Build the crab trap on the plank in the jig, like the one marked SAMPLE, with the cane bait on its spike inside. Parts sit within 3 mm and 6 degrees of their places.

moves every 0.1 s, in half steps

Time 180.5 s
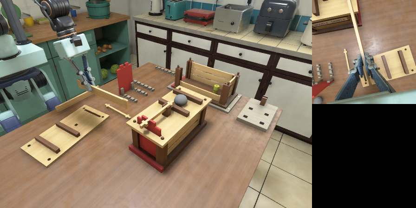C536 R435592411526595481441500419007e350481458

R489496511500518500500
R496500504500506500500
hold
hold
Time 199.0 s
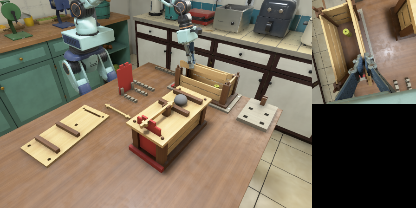C536 R546605486525595480438500422007e455514540

R500504500
hold
hold
R501506499503500500500
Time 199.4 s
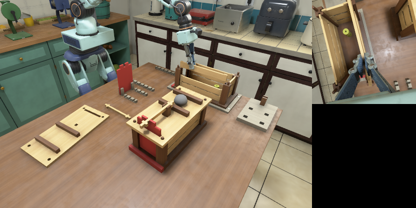C536 R546606486525595480438500422007e455514540

R503512497
R503516497
R503514500
R501518501
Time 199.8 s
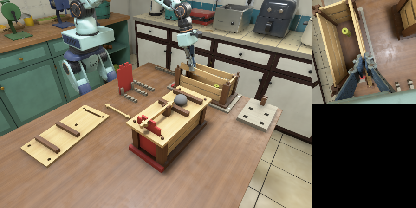C536 R547609485525595481438501422007e456516539

R500526500
R500532500
R500534500
R500530500
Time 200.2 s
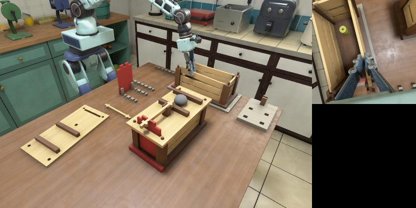C536 R547616485526595481438501422007e457519539

R499524501501500501500
R499514501
hold
hold
R497508500501500501514
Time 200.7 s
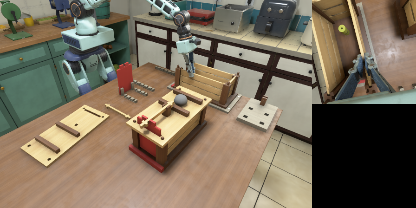C536 R547617485526595480438501422007e458520539

hold
R501504499501500501500
hold
hold
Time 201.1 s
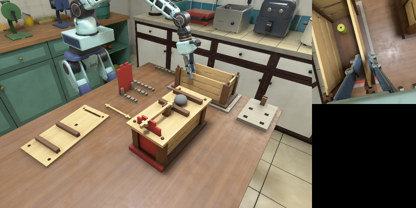C536 R547619485525595481438501422021e458520538

R500498500
hold
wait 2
R500480500
R499458499500500500521
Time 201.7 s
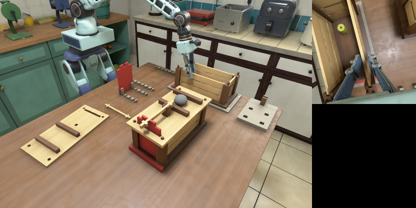C536 R547617485525595481438501422021e457520538

R487442493
R471442484501500501500
R442464467503500503500
R419490454503498503500
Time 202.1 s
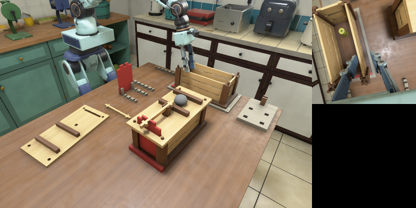C536 R540606481524595482438501422042e452511537

R407510448503498503500
R406514446504498504500
R407518448504498507500
R409518446503498506500
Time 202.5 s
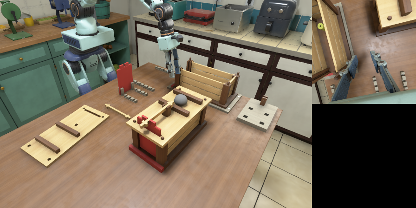C536 R520609470522596484439501421042e442504530

R406518446503498506500
R406518446506496506500
R407518448506496506500
R406518446504498507500
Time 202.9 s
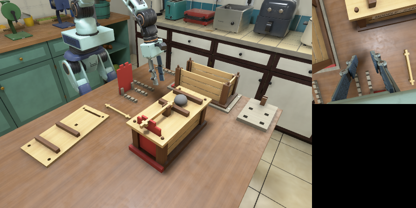C536 R499613458519597488441501419042e432502522

R407518448503498506500
R409518446503498506500
R407518445504498507500
R406518446504496507500
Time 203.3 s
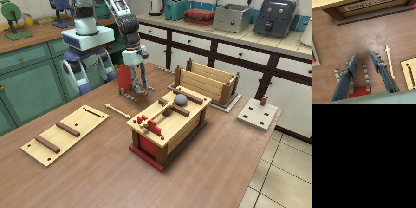C536 R478617447515599491442501418042e423503514

R407518448504496507500
R407518448503498506500
R410518448503498506500
R406518446503498506500
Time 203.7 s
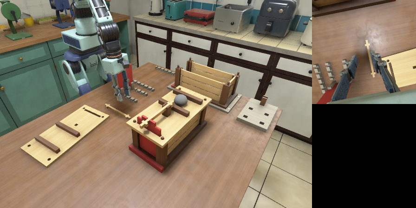C536 R458621436511599494445501417042e415507507

R406520446504498507500
R409518446503498506500
R409518446503498506500
R407518448503498506500
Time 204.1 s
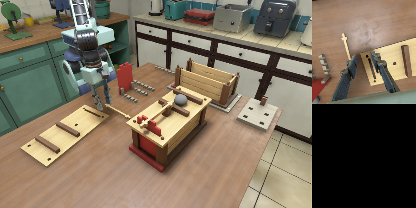C536 R437625424506600497446501416042e407515500

R407520448503498506500
R406518446501498504500
R410518448501498504500
R414518449501498504500
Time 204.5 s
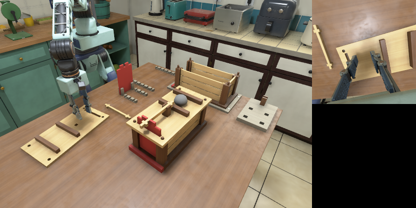C536 R417629413503600500447501415042e398526493

R427516457
R440512467500498503500
R456508475
R472506483
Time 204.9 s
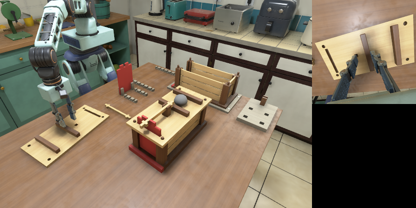C536 R403631405501600501449501414042e392537489

R486502491
hold
R501500499
hold
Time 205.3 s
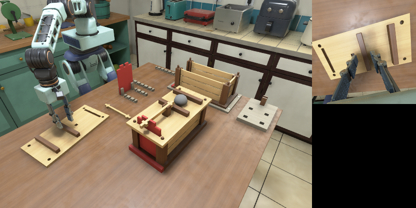C536 R401632404501600500448501414042e392539488

hold
R500512500
R499526499499500501500
R499536499
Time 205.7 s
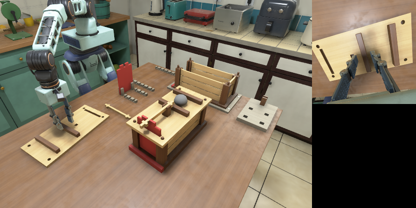C536 R401634404501600500448500414042e392541488

R500538500499500501500
R500532500
R500524500
R500512500
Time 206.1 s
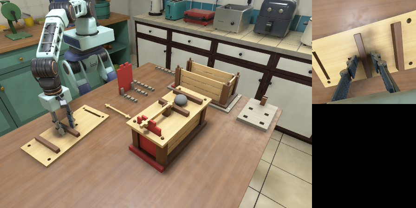C536 R401641404500600499449499414042e392545488

R500504500
R500500500500500500490
R500500500500500500460
R500500500500500500460
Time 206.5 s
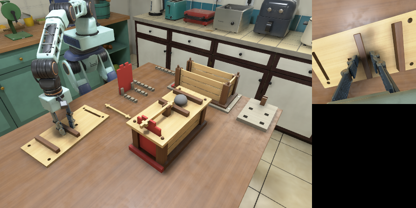C536 R401642404500600499449499414033e392545488

hold
hold
hold
hold
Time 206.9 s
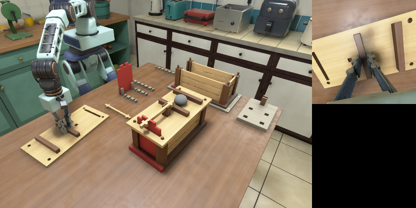C536 R401642404500600499449499414017e392545488

hold
R500486500
R500468500
R498446507500496500500
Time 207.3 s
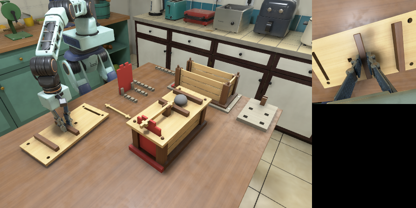C536 R401638404500600500449500414017e392543488

R497434523500488500500
R494424542500474500500
R491422559500460500500
R489426569501446501500
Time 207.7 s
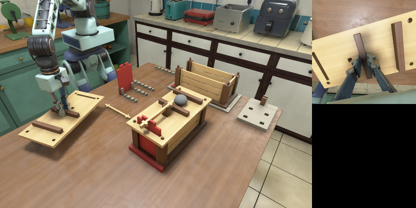C536 R400624412500600499466499406017e390521494

R488434571501440501500
R489442566503438500500
R491444565503436500500
R491446562503436500500
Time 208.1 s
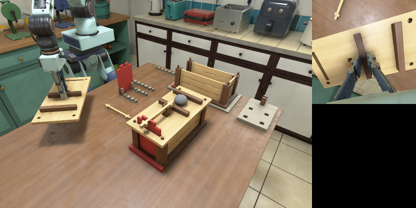C536 R398610429500600499519499402017e384501505

R489446563501436501500
R488444565501438501500
R489442566503438500500
R491444565503444500500
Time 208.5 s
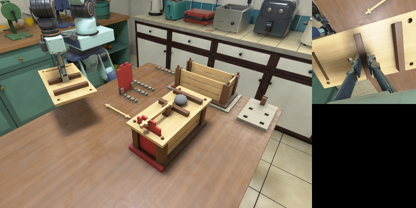C536 R395598443500600499563499422017e379488518

R491452556503458500500
R494462542503470500500
R495474530501482501500
R497486514500492500500
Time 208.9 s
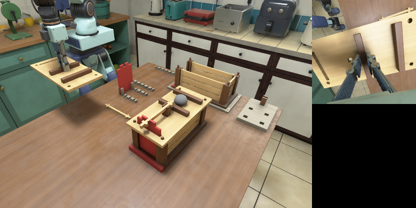C536 R394591452499600499577500437017e377481528

hold
hold
hold
hold
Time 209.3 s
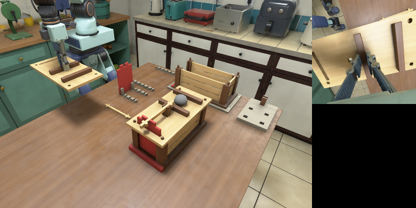C536 R394591452500600499577500437017e377480528

B500502500
R500498500 B500505500
B500508500
B500512500
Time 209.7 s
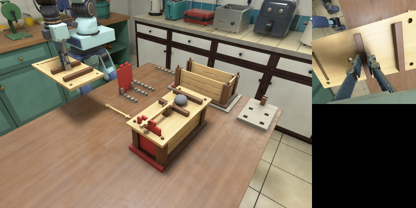C536 R396591454500600499577500437017e378480530

B500516500
B500519500
B501522500
B501524500
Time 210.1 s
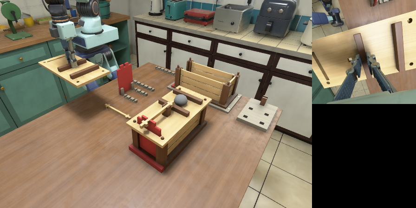C536 R401591461500600499577500437017e383480536

B500527500
B500530500
B500532500
B501533500
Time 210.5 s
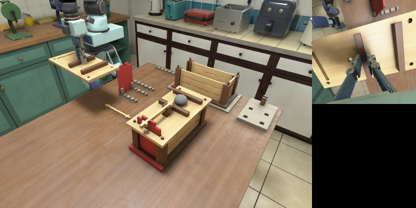C536 R410591471500600499577500437017e391480546

B501536500
B500537500
B500538501
B501538501
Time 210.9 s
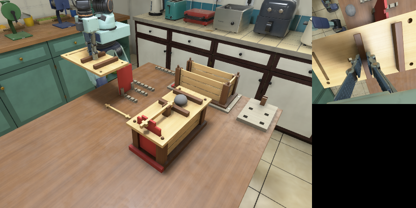C536 R420591484500600499577500437017e401480558

B501538500
B500538500
B500538500
B501537500
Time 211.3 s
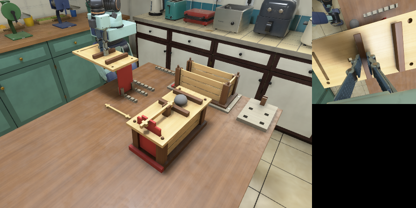C536 R431591497500600499577500437017e412480571

B501536500
B500536500
B500534500
B500532500
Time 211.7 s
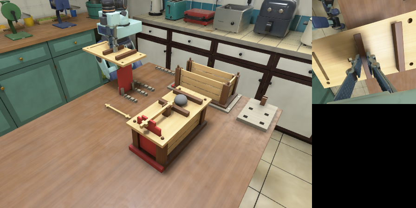C536 R441591509500600499577500437017e422480583

B501529500
B501527500
B500525500
B500522500
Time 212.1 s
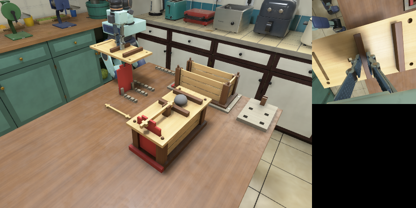C536 R448591517499600499577500437017e430480592

B500519500
B500516500
B500512500
B500509500
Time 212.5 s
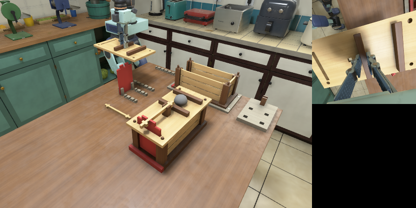C536 R452591522499600499577500437017e434480598

B500505500
hold
hold
hold
